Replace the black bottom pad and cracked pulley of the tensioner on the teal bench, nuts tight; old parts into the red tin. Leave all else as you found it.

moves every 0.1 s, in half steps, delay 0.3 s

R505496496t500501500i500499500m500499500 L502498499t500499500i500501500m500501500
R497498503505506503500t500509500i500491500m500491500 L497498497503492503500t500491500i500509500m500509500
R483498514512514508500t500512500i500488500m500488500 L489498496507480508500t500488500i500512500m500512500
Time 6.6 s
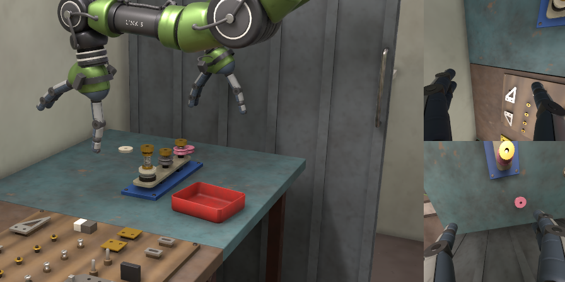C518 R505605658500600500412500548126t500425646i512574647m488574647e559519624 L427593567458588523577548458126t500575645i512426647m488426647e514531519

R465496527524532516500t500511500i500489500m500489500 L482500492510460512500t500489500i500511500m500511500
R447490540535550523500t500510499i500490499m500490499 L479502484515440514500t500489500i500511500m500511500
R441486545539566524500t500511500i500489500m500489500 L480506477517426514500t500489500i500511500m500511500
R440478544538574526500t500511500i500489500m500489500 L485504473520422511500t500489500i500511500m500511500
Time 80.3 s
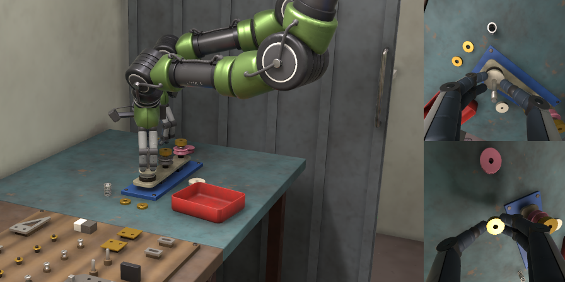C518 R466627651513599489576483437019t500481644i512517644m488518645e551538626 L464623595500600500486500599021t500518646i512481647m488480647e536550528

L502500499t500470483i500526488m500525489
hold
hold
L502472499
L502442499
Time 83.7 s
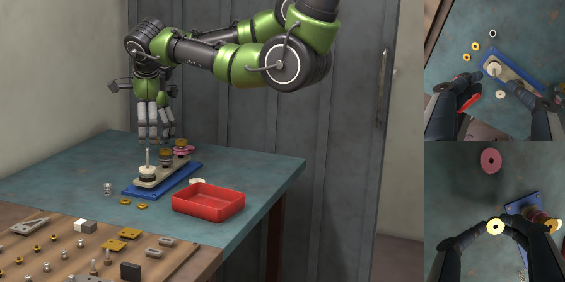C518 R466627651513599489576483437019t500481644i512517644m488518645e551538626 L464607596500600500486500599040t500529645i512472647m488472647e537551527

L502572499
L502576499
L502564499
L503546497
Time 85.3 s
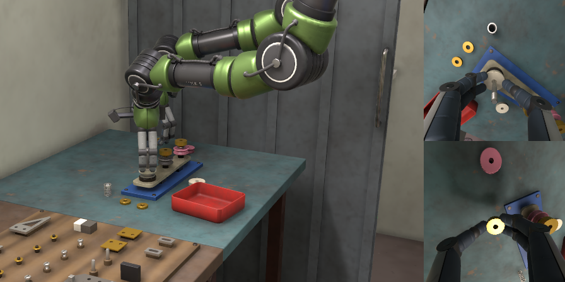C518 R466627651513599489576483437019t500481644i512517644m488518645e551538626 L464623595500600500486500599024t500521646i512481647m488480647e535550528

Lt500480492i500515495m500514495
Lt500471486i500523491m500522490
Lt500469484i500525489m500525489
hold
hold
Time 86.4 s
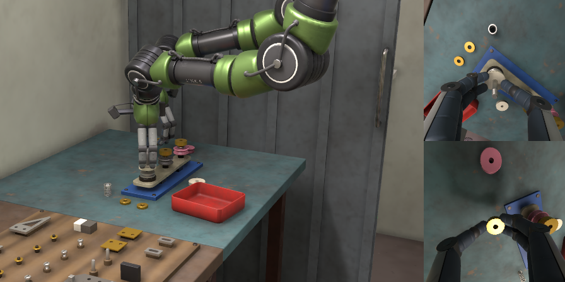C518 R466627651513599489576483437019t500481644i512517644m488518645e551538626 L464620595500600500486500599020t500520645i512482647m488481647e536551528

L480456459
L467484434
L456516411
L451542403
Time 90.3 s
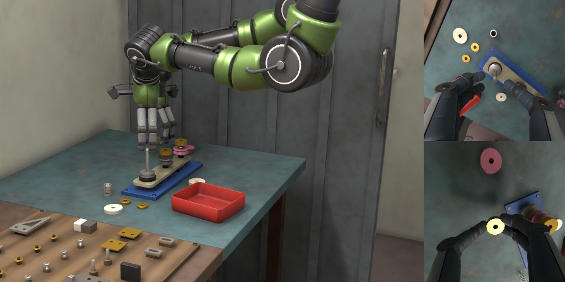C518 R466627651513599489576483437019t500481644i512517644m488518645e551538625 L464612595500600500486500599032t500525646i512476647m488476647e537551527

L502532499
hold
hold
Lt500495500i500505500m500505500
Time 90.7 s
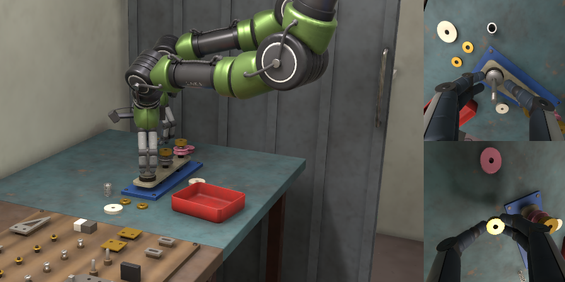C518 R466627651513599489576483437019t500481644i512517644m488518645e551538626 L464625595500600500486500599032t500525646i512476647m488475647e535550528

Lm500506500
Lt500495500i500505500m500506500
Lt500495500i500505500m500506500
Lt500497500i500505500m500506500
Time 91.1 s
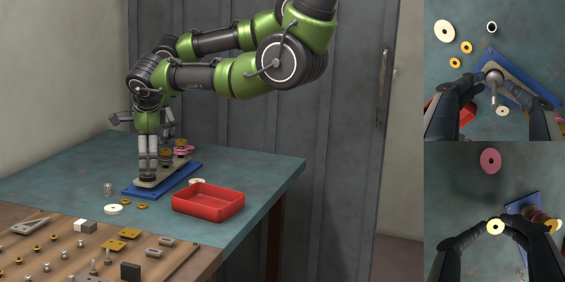C518 R466627651513599489576483437019t500481644i512517644m488518645e551538625 L464626595500600500486500599028t500523646i512478647m488478647e535550528

Lt500501500i500505500m500501500
Lt500501500i500505500m500500499
Lt500499499i500501499m500502499
Lt500487495i500509496m500511496
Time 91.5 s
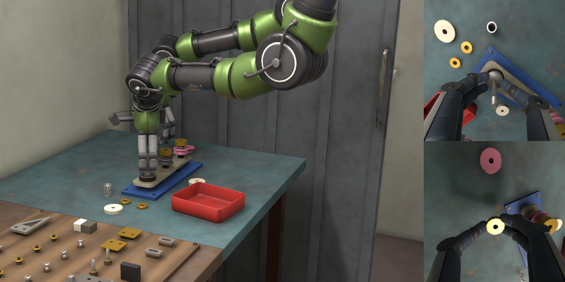C518 R466627651513599489576483437019t500481644i512517644m488518645e551538626 L464625595500600500486500599018t500519646i512484647m488483647e535550528

Lt500476489i500517492m500519492
Lt500473486i500522490m500523490
hold
Lt500472485
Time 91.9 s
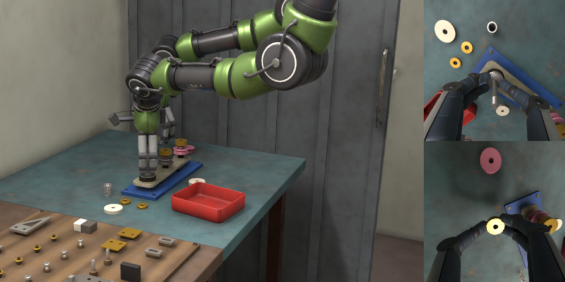C518 R466627651513599489576483437019t500481644i512517644m488518645e551538626 L464625595500600500486500599015t500517645i512485647m488484646e535550528

Li500523489m500524489
Lt500471485m500525489
Lt500471484i500524488
hold
L503484500
L503456500
L502424499
L502402499
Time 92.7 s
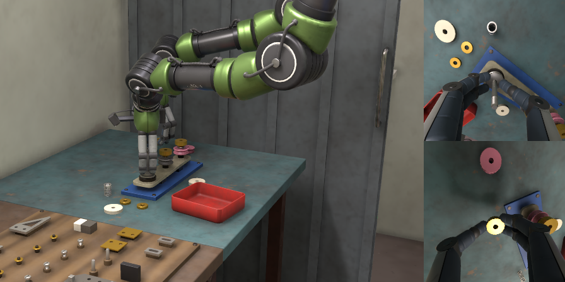C518 R466627651513599489576483437019t500481644i512517644m488518645e551538626 L464625595500600500486500599015t500517644i512485647m488484647e535550528

L503400497
L503412492
L509438471
L514464443
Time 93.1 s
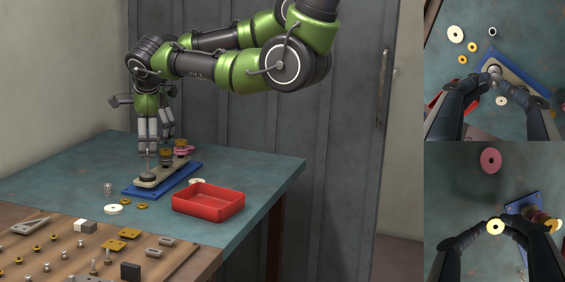C518 R466627651513599489576483437019t500481644i512517644m488518645e551538626 L464613595499600500486500599015t500517644i512485647m488484647e537551527

L524496414
L528524394
L530552387
L528572394
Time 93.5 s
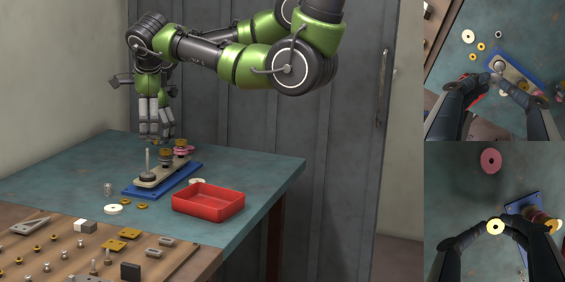C518 R466627651513599489576483437019t500481644i512517644m488518645e551538626 L465603590499600500486500599015t500517644i512485647m488484647e539552525

L523588410
L520600428
L514604449
L510600468
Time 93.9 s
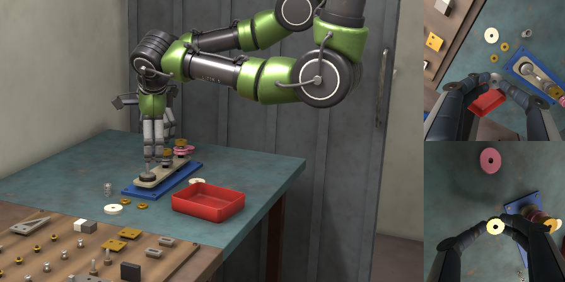C518 R466627651513599489576483437019t500481644i512517644m488518645e551538626 L469612571500600501486499599015t500517644i512485647m488484647e549555516

L505582485
L503558492
L503534497t500474486i500521490m500522489
L502516499t500487494i500510495m500511495
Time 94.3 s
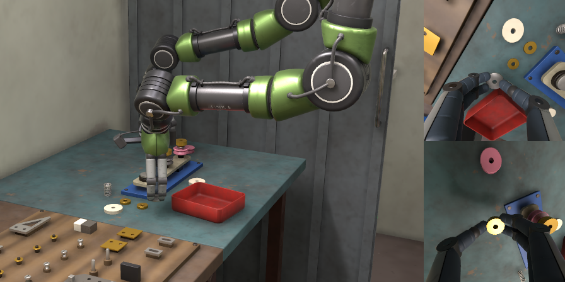C518 R466627651513599489576483437019t500481644i512517644m488518645e551537626 L471631563500600500486500599015t500517644i512485647m488484647e552555514

L502506499t500503500i500496499m500497499
Lt500509501i500491500m500492500
L503500500t500511502i500490501m500490500
Lt500508501i500493501m500493500
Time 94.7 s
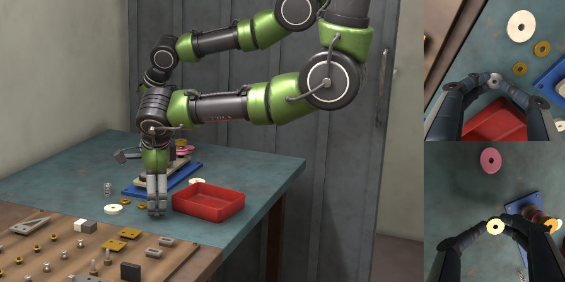C518 R466627651513599489576483437019t500481644i512517644m488518645e551538626 L471636562500600500486500599015t500517644i512485646m488484647e551555514

Lt500502500m500497500
hold
hold
hold
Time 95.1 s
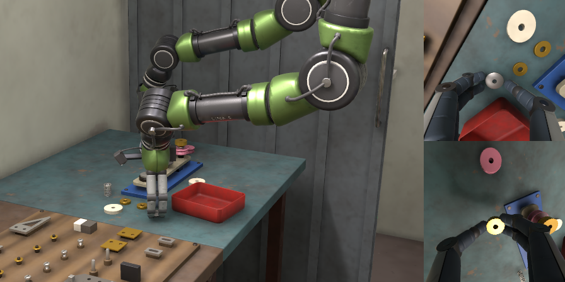C518 R466627651513599489576483437019t500481644i512517644m488518645e551538626 L471636562500600500486500599033t500526645i512475647m488475646e551555514

L501466502
L499434508
L495406522
L493396541
L487396564
L481402585
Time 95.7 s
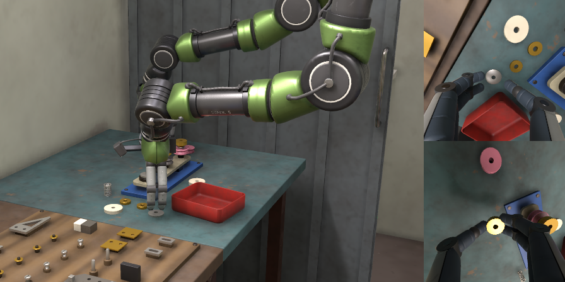C518 R466627651513599489576483437019t500481644i512517644m488518645e551538626 L471630563499600500486500599033t500526645i512475647m488475647e552555514

L478418603
L474434614
L476460610
L480488596
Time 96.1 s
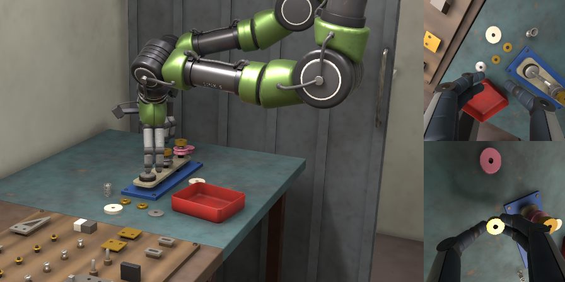C518 R466627651513599489576483437019t500481644i512517644m488518645e551537626 L469613574499600500486500599033t500526645i512475647m488475647e549555516

L488524566
L496554535
L499582511
L501594502
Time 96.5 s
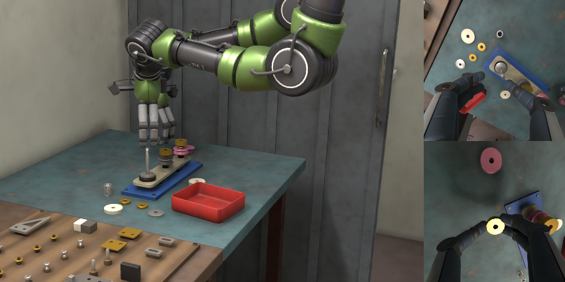C518 R466627651513599489576483437019t500481644i512517644m488518645e551538626 L464607592500600500486500599033t500526645i512475647m488475647e539552525

L502584499
L503560497
L502532499
L502512499500500500500
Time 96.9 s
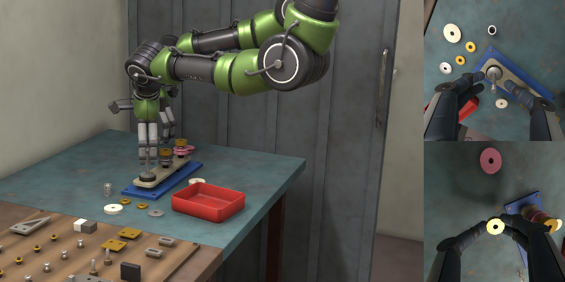C518 R466627651513599489576483437019t500481644i512517644m488518645e551538625 L464621595500600500486500599033t500526645i512475647m488475647e536551528

hold
Lt500497500i500505500m500504500
Lt500496500m500505500
Lt500496500i500505500m500505500
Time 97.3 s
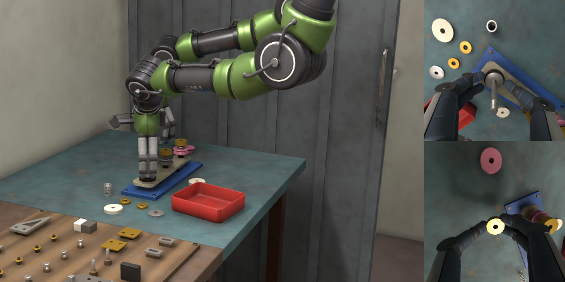C518 R466627651513599489576483437019t500481644i512517644m488518645e551538626 L464627595500600500486500599033t500526645i512475647m488475647e535550529

Lt500496500i500505500m500505500
Lt500496500i500505500m500505500
Lt500496500i500505500m500505500
Lt500496500i500505500m500505500
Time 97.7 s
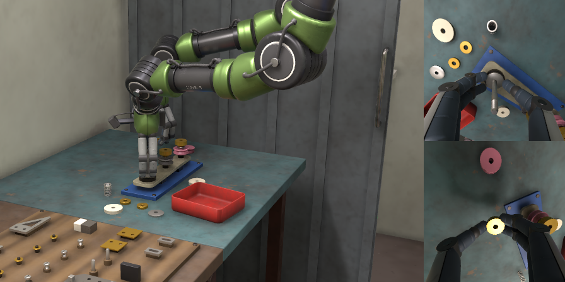C518 R466627651513599489576483437019t500481644i512517644m488518645e551538626 L464627595500600500486500599024t500522645i512480647m488480647e535550529

Lt500496500i500505500m500505500
Lt500496501i500501500m500501500
Lt500496498i500505498m500505498
Lt500484492i500514494m500514494
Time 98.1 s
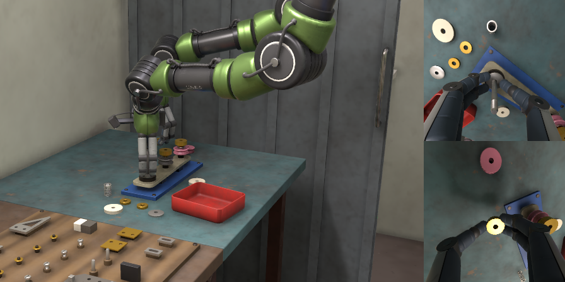C518 R466627651513599489576483437019t500481644i512517644m488518645e551538626 L464627595500600500486500599015t500517645i512485647m488484647e535550529

Lt500474485i500523489m500523489
Lt500470483i500526487m500525488
hold
hold
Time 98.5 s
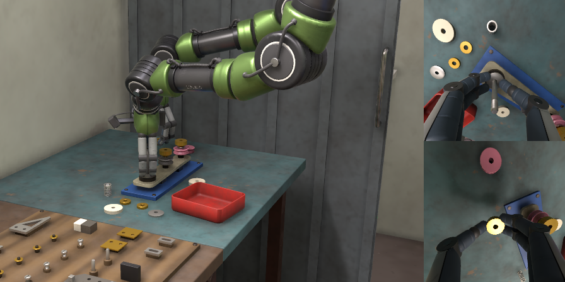C518 R466627651513599489576483437019t500481644i512517644m488518645e551538626 L464627595500600500486500599015t500517645i512485647m488484647e535550529

L503468500
L503436500
L503404500
L502392499
L502396496
L501410489
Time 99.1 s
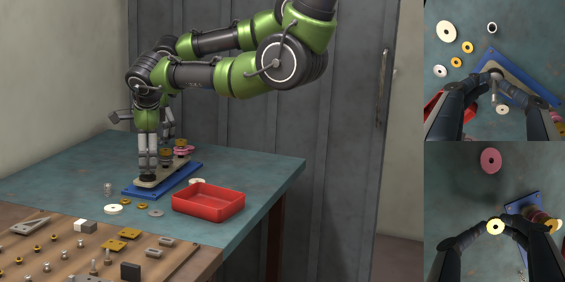C518 R466627651513599489576483437019t500481644i512517644m488518645e551538626 L464623595500600500486500599015t500517645i512485647m488484647e536550528

L497440460
L494470429
Ri500480492 L491506397
L489534380
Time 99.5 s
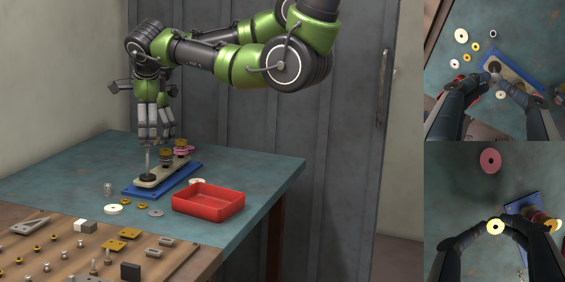C518 R466627651513599489576483437019t500481644i512517644m488518645e551538626 L464606595500600500486500599015t500517645i512485647m488484647e537551527

L488560376
L488580384
L490596403
L493606424
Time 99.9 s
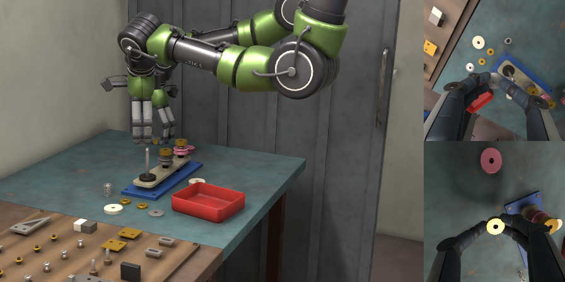C518 R466627651513599489576483437019t500481644i512517645m488518645e551538626 L462604580500600500486500599015t500517645i512485647m488484647e541553521

L498610449
L500602469
L501578486
L502552493t500471484i500525488
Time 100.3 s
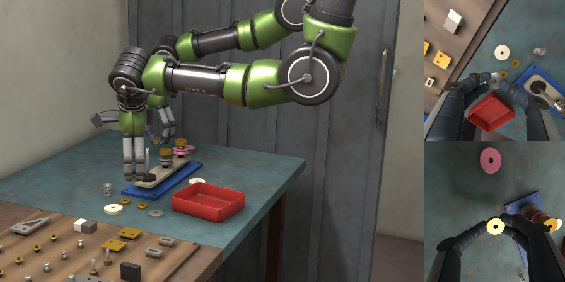C518 R466627651513599489576483437019t500482644i512517645m488518645e551538626 L460620563500600500486500599015t500517645i512485647m488484647e543554516

L502528499t500479490i500518492m500518492
Lt500495497i500502497m500503497
Lt500507500i500492499m500493499
Lt500510501i500490500m500491500
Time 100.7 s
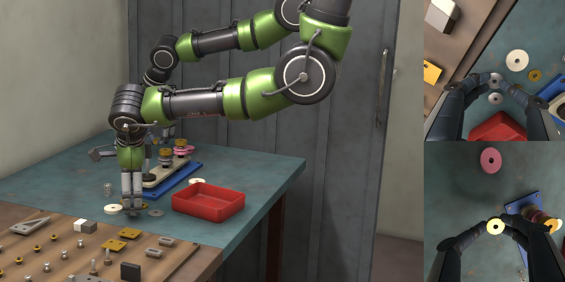C518 R466627651513599489576483437019t500482644i512517645m488518645e551538626 L459635559500600500486500599015t500517645i512485647m488484647e540553516

Lt500511502i500490501m500490501
Lt500505501i500495500m500495500
Lt500501500m500499500
hold
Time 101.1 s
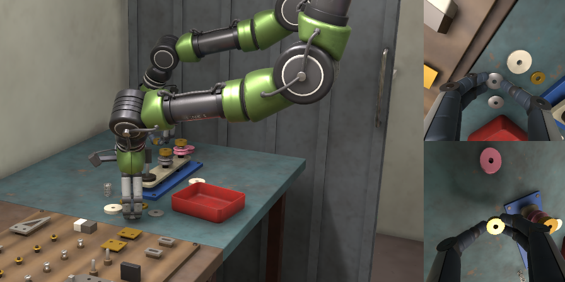C518 R466627651513599489576483437019t500482644i512517645m488518645e551538626 L459636559500600500486500599024t500521645i512480646m488480646e540553517

hold
L503466503
L503432510
L505404527
L509394548t500503500i500497500m500497500
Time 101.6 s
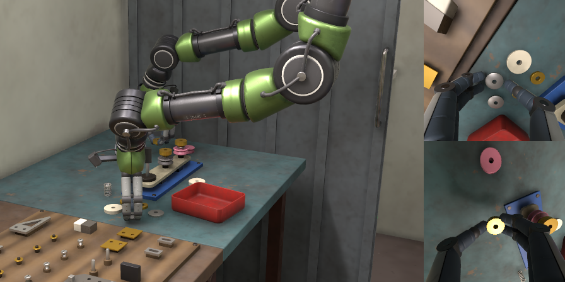C518 R466627651513599489576483437019t500482644i512517645m488518645e551538626 L459636559500600500486500599033t500526646i512475646m488475647e540553517

L513396573
L514404596m500497500
L514418615
L516436623
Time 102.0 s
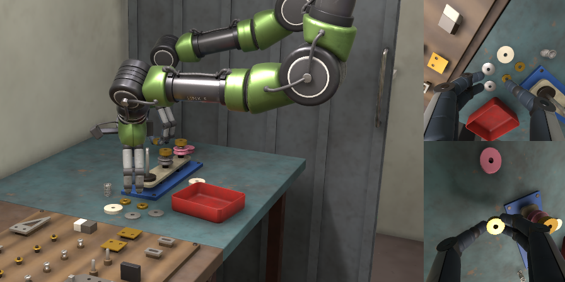C518 R466627651513599489576483437019t500482644i512517645m488518645e551538626 L460621564500600500486500599036t500527646i512474646m488474647e543554516

L516464620
L516492605
L512526572
L507556539
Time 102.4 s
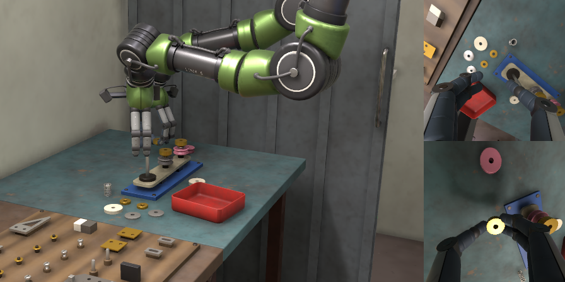C518 R466627651513599489576483437019t500482644i512517645m488518645e551538626 L462608583500600499486501599039t500529646i512472646m488472647e540553521

L503586513
L503602503
L502590499
L503566497
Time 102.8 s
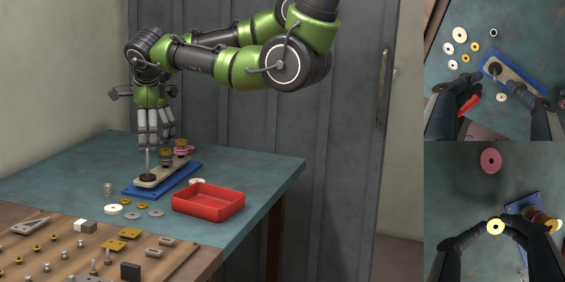C518 R466627651513599489576483437019t500482644i512517645m488518645e551538626 L464615595500600499486501599039t500529646i512472646m488472647e536551528

L502534499
L502514499
hold
Lt500496500i500504500m500504500
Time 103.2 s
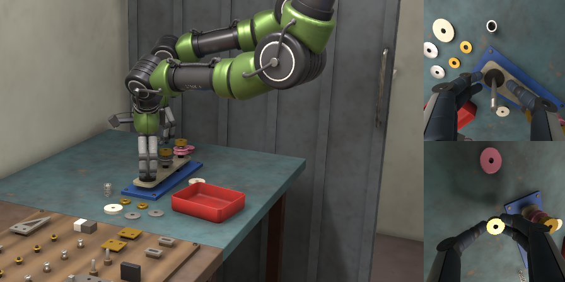C518 R466627651513599489576483437019t500482644i512517645m488518645e551538626 L464627595500600500486501599039t500529646i512472646m488472647e535550529

Lt500495500m500505500
Lt500495500i500504500m500505500
Lt500495500i500504500m500505500
Lt500495500i500504500m500505500
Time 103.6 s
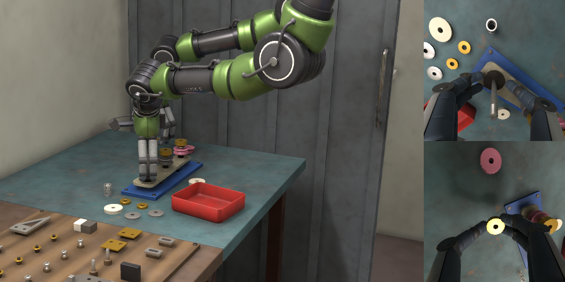C518 R466627651513599489576483437019t500482644i512517645m488518645e551538625 L464628595500600500486500599036t500527646i512474646m488474647e534550529

Lt500495500i500504500m500505500
Lt500495500i500504500m500505500
Lt500495500i500504500m500505500
Lt500499500i500504500m500501500
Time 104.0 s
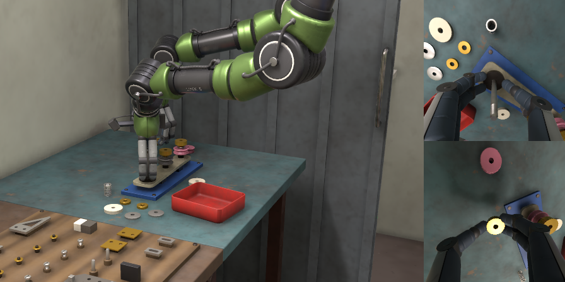C518 R466627651513599489576483437019t500482644i512517645m488518645e551538626 L464628595500600500486500599025t500521646i512479646m488479647e534550529

Lt500498499i500501500m500502499
Lt500487495i500509497m500511496
Lt500476488i500517493m500520492
Ri500479491m500476489 Lt500468482i500524489m500526488
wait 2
L503468497
L503434497
L502402499
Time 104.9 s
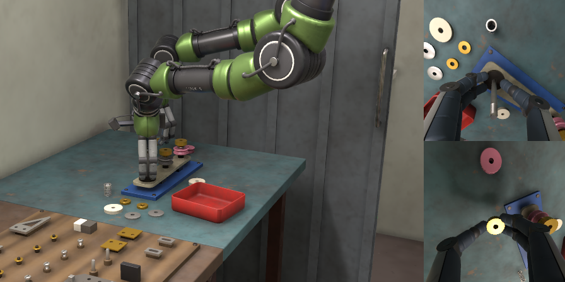C518 R466627651513599489576483437019t500481644i512517645m488518645e551538626 L464628595500600500486500599020t500519645i512481647m488481647e534550529

L503390500
L506394498
L510406494
L534432476500498500500
